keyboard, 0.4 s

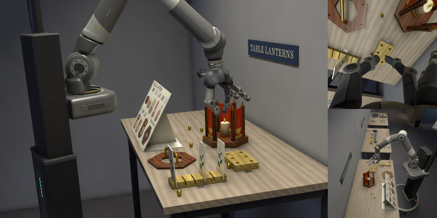R 202 396 1611, 9 99 7, 79 -12 60, 13, tips 0 -19 176, 30 124 157, 0 17 178, -30 125 157. Base. Camera 614, -1 23 97, 100 6 0

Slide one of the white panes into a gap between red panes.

> a19 f2 s96 e12
